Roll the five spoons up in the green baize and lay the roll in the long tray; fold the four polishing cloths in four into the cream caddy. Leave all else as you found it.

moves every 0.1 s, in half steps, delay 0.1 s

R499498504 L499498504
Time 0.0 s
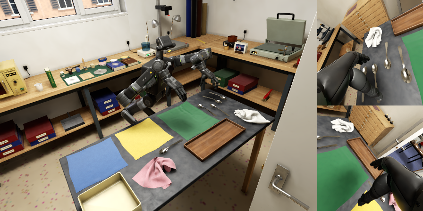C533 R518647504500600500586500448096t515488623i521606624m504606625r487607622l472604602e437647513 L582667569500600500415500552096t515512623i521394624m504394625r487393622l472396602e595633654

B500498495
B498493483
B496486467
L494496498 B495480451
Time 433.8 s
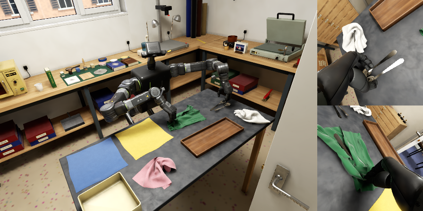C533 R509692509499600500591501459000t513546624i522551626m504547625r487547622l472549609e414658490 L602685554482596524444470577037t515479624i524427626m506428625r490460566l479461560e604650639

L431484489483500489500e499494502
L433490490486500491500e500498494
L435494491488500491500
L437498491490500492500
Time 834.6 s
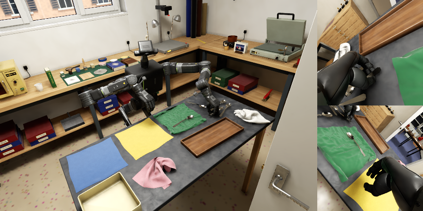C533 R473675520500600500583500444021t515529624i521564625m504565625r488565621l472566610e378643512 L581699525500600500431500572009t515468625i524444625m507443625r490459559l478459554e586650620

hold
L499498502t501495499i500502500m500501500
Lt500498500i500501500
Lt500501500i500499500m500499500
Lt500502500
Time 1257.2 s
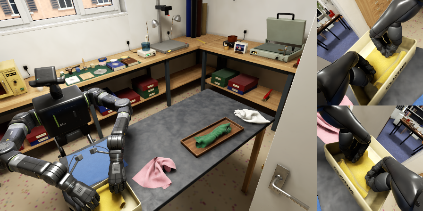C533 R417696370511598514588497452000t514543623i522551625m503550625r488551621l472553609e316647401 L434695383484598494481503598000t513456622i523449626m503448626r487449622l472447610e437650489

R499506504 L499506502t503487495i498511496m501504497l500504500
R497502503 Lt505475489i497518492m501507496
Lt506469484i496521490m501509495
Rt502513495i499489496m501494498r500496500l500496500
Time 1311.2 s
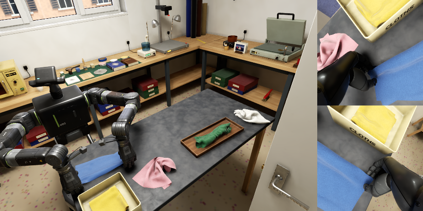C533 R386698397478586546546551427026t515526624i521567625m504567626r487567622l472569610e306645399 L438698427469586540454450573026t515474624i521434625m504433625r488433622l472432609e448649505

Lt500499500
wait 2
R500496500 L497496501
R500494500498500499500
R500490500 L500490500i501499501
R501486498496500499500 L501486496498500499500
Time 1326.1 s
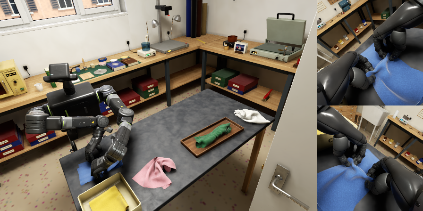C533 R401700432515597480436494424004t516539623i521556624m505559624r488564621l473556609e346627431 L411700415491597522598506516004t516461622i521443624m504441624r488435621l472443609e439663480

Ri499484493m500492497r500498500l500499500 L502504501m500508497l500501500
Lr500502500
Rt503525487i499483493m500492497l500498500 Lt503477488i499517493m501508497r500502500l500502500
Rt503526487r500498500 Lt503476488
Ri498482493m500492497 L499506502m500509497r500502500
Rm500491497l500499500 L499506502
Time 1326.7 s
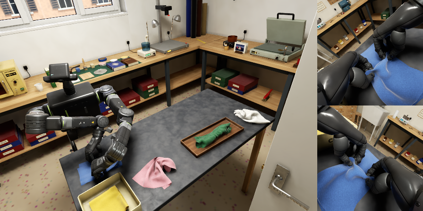C533 R401700432515597480436494424000t516542622i522556625m504557624r488562620l473555609e346627431 L411700415491597523598506516000t516457621i520443624m505443624r488439621l472445609e438663480

R499506504i497481492r500498500 Li499518493r500502500l501501500
Rt502527486m500491497l500498500 L502506501
Rm501491497 Lt504475488r500502499
Rr500498500 Lt504475487i501519492m501509496r500502499l500501500
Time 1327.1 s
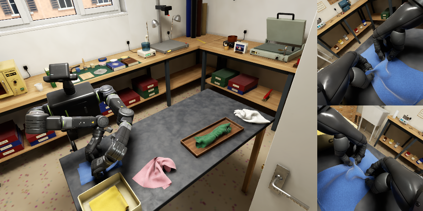C533 R401700431515597480436494424000t517542622i526555625m504556624r488560620l473553609e346627431 L411700415491597523598506516000t515457621i518443625m504443625r488441621l473446609e439663480

hold
L500506500t504475487m501510496
R500504504
Rt502528486r499498500
R500502504m500491496 L500504500
R499500504 L500500500t504474487
R498494506501502498500i493481492r500498499 L500494500
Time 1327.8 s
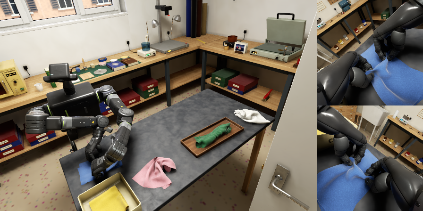C533 R402700432515597480436494424000t517542622i526556626m505556625r488559621l473552609e346627431 L411700415491597523598505516000t515457622i519442625m504443625r488442620l472446609e438663480

R498486506t502528485m500490496r500498499l499499500 L500488500l500501500
R499476504501500498500 L497478501i501520492
R497470503i495479491 L497470501
R497464503t503528485l500499500 L497462501500498500500t504474486m500510495
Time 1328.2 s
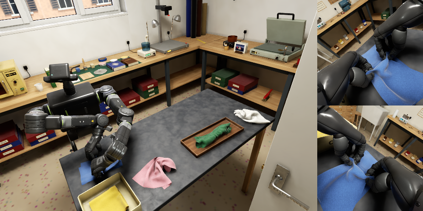C533 R402697432516597481435495424000t516543622i523557626m504555625r488557620l472551609e345626431 L411697415491597523598505517000t515457622i519442625m504444625r488442620l472447609e438662480

R497458501m500490496 L498456499
R497452501503498499500e487462512 L500450500500496500500i500520492l500501500
R497448501i490482492l500499500e484448520 L500446500t504473486m501509496
R497444501500496500500t502529485m501490495e483454517 L501446503501496498500i499521491
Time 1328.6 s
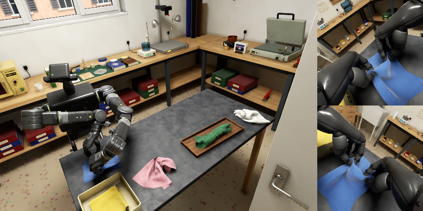C533 R401687432516597482436496423000t518544622i529554626m503553625r488556620l472551609e342618433 L412687414491597523598505519000t516457622i522443626m503447624r488442620l472448610e437656479

R498444499500494500500e482464513 L499444502500496500500
R497444497500492500500t502528485i491480491l500499500e479460516 L501446503500494500500t502474486m501508497l500501500
R498442495500492500500i492479491e477454521 L502442501500492500500i491519492
R495442496500492500500e477460517 L504442501500490500500
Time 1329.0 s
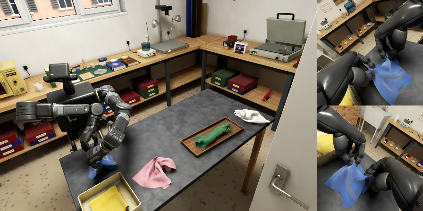C533 R401678431517597482439496421000t517544622i528555626m503553625r488556620l472550609e339612435 L412678414490597523597505522000t518455622i529445625m503447624r488442620l472449610e437651479

R495442496500490500500i493478490 L504440501500488500500t503475486i493520491
R496444494499486502500i497476489m502491496 L506444500498486499500i501525490m502508496l500501500
R497450492499482502500i498475489 L507452498497484501500t503476487m502508496
R497458486497478503500 L512460496497480503500
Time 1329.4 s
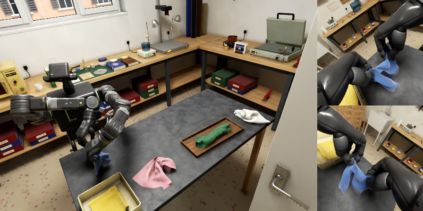C533 R401667430518597483446495416000t515545622i521557627m503553625r488556620l472549609e334605438 L413667414488597522595505530000t518453621i519440627m503448625r488442620l472450610e437645480

R498466482494476504500 L515466495496476505500i499526489
R499474480493474506500 L515474495496472505500t501476487
R500480478493470506500 L515478495493470506500
R498484476494470504500 L513484494493470506500
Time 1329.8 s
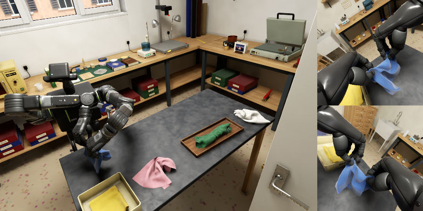C533 R401661426517597483461491408000t515545622i521557627m503553625r488556620l472549609e329603437 L416661412482597516589509545000t520452621i524440627m504448625r488442620l472450609e441644483

R498484476492470503500 L513484494492470505500t500476487e543508533
R500484477492470503500e469498491 L512484496492470505500l500501500
R500486477492470503500e469498491 L512486496492470505500
R500486477490470503500e469502486 L512486496492470503500m500508496
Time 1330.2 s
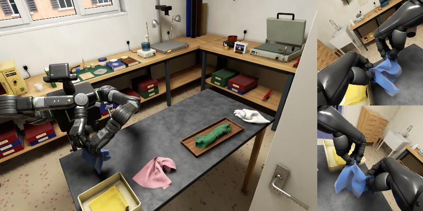C533 R401658421518597482481486403000t515545622i521557627m503553625r488556620l472549609e323603434 L418658411476597507577515562000t520452621i524440627m504449625r488442620l472451610e450646490

R501488475490470503500e471516476 L512488496492470503500
R501488475492470503500 L510488497492470503500
R501490475492470503500 L510490497490470503500i495527489
R501488475491470501500 L508488497490470503500t500476486
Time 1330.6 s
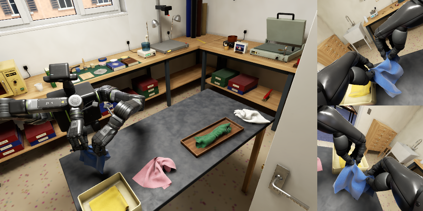C533 R402656416519596481501480402000t516545622i521557627m504553625r488556620l472549609e316605431 L421656409473596497563520575000t519452621i524440627m503449625r488442620l472451609e457647496

R501488475491470501500 L508488497490470503500m502508496
R503488475491470501500 L508488497491470501500
R504490474491470501500 L508488497491470501500
R504490474489472500500 L507488498491470501500
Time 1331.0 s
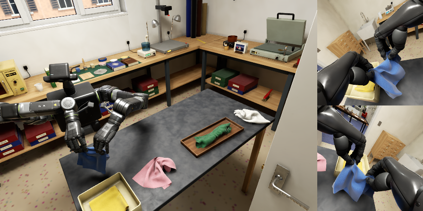C533 R403654410523595479524474407000t516545622i521557627m504553625r488556620l472549609e308608427 L423654407474595484543527586000t518452621i522440628m504450625r488442620l472451609e463648503

R504490474490472498500 L505490498491470501500
R505490474490470498500e466514487 L505490498490470498500
R505490474492470499500 L503488497490472498500
R504488474492470499500 L503488497490472498500e508482518
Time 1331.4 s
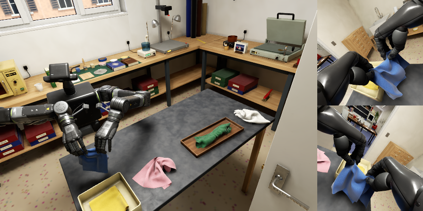C533 R404653405527594478540468414000t516545622i521557627m504553625r488556620l472549609e303610424 L424652406478594474527532591000t518452621i522440628m504449625r488442620l472451609e465647507

R504490474493472497500 L501490496492470499500e505480515
R505490474491472496500 L503490497493470497500e504482512
R507490475491470496500 L501490496493470497500e500482506
R507492475491470496500 L501492496493470497500
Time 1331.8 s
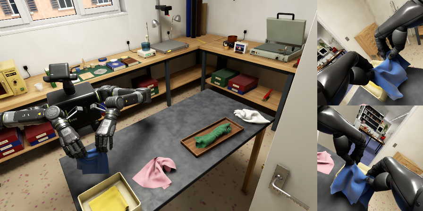C533 R406651399532592479558463427000t516545622i521558627m504553625r488556620l472549609e296615421 L425651405486592464507537593000t518452621i522440628m504449625r488442620l472451609e466643511

R507488475491472495500 L500490496491470496500
R507492475493472495500 L500492496491472495500
R509490476493472495500 L500490496493472495500
R508492478493474495500 L500488496493474495500
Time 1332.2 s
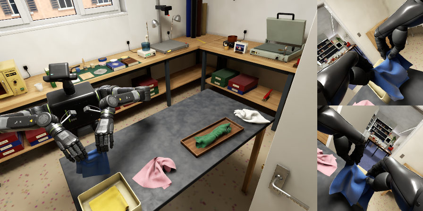C533 R408649395538590480568458440000t516545622i521558627m504553625r488556620l472549609e293618420 L426649403495590458492542590000t518452621i522440628m504449625r488442620l472451609e466641511

R507492481493478495500 L500492496493478495500
R503494486495484496500 L499494497494484498500
R503494493497488497500 L498496499498488499500
L499496502
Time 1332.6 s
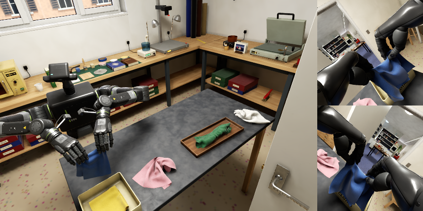C533 R409648391543588483575454452000t516545622i521558627m504552625r488556620l472549609e291623418 L426648402503589454480545587000t518452621i522440628m504449625r488442620l472451609e464639508

hold
R499498502
hold
hold
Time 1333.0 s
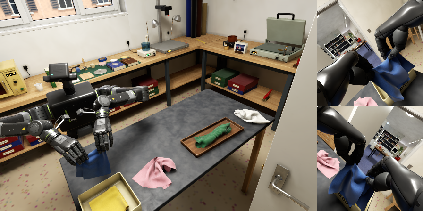C533 R410648391544588483575454453000t516545622i521558627m504552625r488556620l472549609e291623418 L426648402504589454479545587000t518452621i522440628m504449625r488442620l472451609e463638508

hold
hold
R500498504
hold
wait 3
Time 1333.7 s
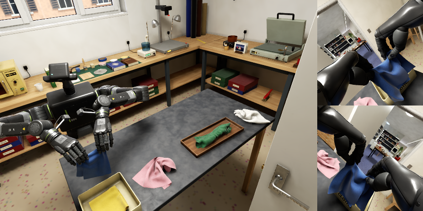C533 R410648391544588483575454453000t516545622i521558627m504552625r488556620l472549609e291623418 L426648402504589454479545587000t518452621i522440628m504449625r488442620l472451609e463638508

hold
hold
R495500509501500503500 L495500509502500501500
R491502518505500504500 L492502516503500503500
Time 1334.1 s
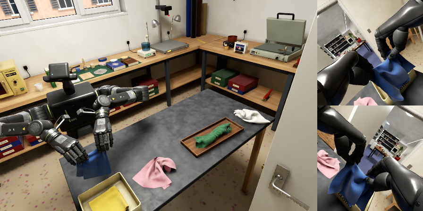C533 R410648391544588483575454453000t516545622i521558627m504552625r488556620l472549609e291623418 L426648402504589455479545587000t518452621i522440628m504449625r488442620l472451609e463638508

R484506530508500507500 L484504530509500505500e506492513
R477510543514498509500e489490507 L477508543514500509500
R471512553517498513500 L471512555517500513500
R467514560520500514500 L467516560520500514500
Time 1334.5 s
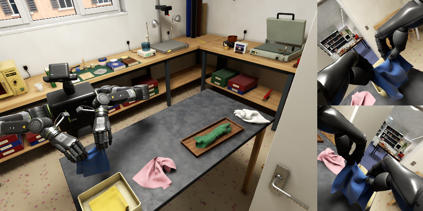C533 R406650397539591490578461451000t516545622i521558627m504552625r488556620l472549609e290622418 L423650408499592460477538589000t518452621i522440628m504449625r488442620l472451609e464637509

R465516564520500516500 L466516562520500514500
R465518564518500515500 L466516562520500514500
R468518563517500513500e485490507 L466518562518500513500e509496516
R467516560515500510500e484490509 L466516562515500512500e508494518
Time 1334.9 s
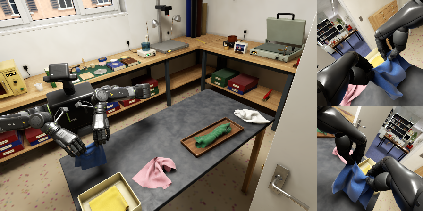C533 R399654410530595502581475446000t516545622i521558627m504552625r488556620l472549609e286620420 L416654421490596473474524594000t518452621i522440628m504449625r488442620l472451609e466637512

R467516560514500509500 L466516562514500509500
R466518562513498511500 L466518562512500509500
R466516562512498509500 L465518559512500509500
R467518560512500509500 L467518560512500509500
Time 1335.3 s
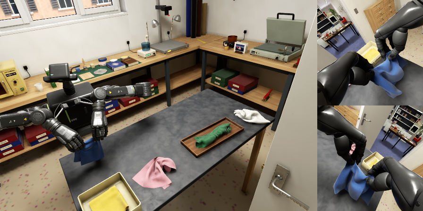C533 R393658422524597511582486445000t516545622i521558627m504552625r488556620l472549609e282619421 L409658433484597481473514595000t518452621i521440628m504449625r488442620l472451609e467636516

R468518556510500508500 L469518554512500509500
R473518550510500508500e489492507 L471518549510500508500
R480520537510500508500 L478520536511500506500
R486520525508500507500 L486520525509500505500
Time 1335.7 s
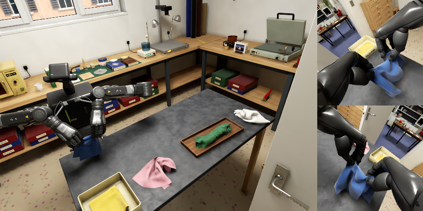C533 R387662432519597517582494444000t516545622i521558627m504552625r488556620l472549609e279619422 L403662443479597488472506596000t518452621i521440628m504449625r488442620l472451609e469637518

R496522509508498507500 L496522509509500505500
R503522497507498505500 L503524497507500505500
R511522489507500505500 L509522488507500505500
R513522483505500504500 L513520483507500505500
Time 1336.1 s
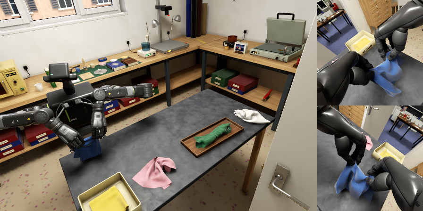C533 R386667433515596523583500444000t516545622i521558627m504552625r488556620l472549609e281620421 L402667444475597494472499596000t518452621i521440628m504449625r488442620l472451609e469640518

R516522480505500504500 L515520482505500504500
R516522480505500504500 L516522480505500504500
R516524480505500504500 L517524478503500503500e503514499
R517526478505500504500 L517526477503500503500e503514499
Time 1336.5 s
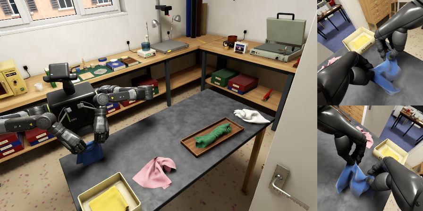C533 R389671430512596526583504444000t516545622i521558627m504552625r488556620l472549609e284622420 L405671441473596497472495596000t518452621i521440628m504449625r488442620l472451609e469643517

R517528477 L519528477503500503500
R517528477504500501500 L519528477503500503500
R517528477504500501500 L519528477504500501500
R517528477503500503500 L517528477504500501500
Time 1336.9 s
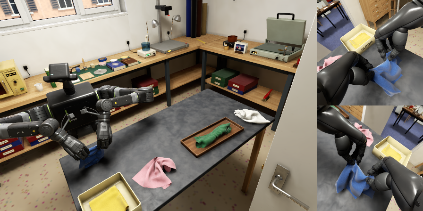C533 R393678424510595529583508444000t516545622i521558627m504552625r488556620l472549609e288626417 L409678435470596500472492596000t518452621i521440628m504449625r488442620l472451609e470647516

R517528477503500503500e524512492 L517528477503500503500
R517528477e524514492 L517528477503500503500
R519528477504500501500e526514493 L519528477
R519530477504500501500 L519530477504498501500
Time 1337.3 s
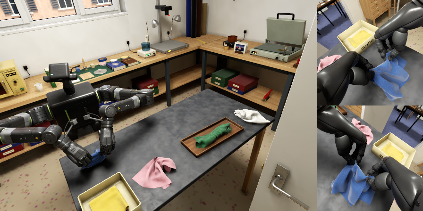C533 R397684419509595532583511445000t516545622i521558627m504552625r488556620l472549609e293629415 L413684430469595502473489596000t518452621i521440628m504449625r488442620l472451609e469650515

R517530477503500503500 L517530477503498503500
R517526477 L517526477503500503500
R516524480502500501500 L516524480
R513522482502500501500 L515520482502500501500
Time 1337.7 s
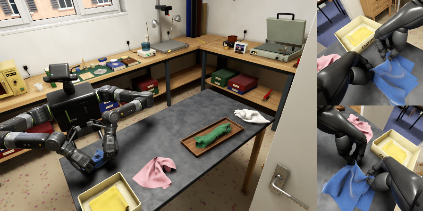C533 R400690415507594533582513445000t516545622i521558627m504552625r488556620l472549609e298632414 L416689426467594504473486595000t518452621i521440628m504449625r488442620l472451609e469654513

R511518483 L512518485
R509516486 L509516486
R511514487 L509514486
R511514489 L511514487
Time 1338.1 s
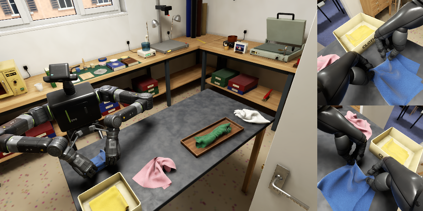C533 R403694411507594534583514445000t516545622i521558627m504552625r488556620l472549609e300635413 L419693422467594505472485595000t518452621i521440628m504449625r488442620l472451609e468656511

R509512488 L509514488
R506510489 L507512492
R505506493 L504506495
R503504497 L503502497
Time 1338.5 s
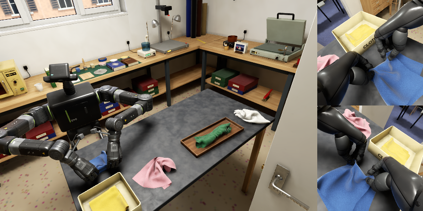C533 R404696409507594534582514445000t516545622i521558627m504552625r488556620l472549609e302637413 L420696420467594505473485595000t518452621i521440628m504449625r488442620l472451609e468657511

hold
hold
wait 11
Rt502519490i499481492m501496497r500502501l499504501 Lt500483491i498522491m500504497r499498501l500497500
Rt500499498i499498497m500507499r500509502l498513501 Lt498502499i499508496m500494499r499494501l499490501
